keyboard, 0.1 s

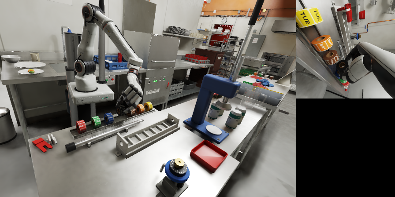R -91 373 665, -52 72 -46, 66 0 -75, 29, tips 21 31 176, 22 101 178, 9 62 97, -14 57 87, -30 56 78. Camera 448, 5 41 91, 99 -13 0

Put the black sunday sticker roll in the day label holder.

> d6 r6 s19 x15 middle 0 0 -2 ring 0 0 -1 little -1 1 -2
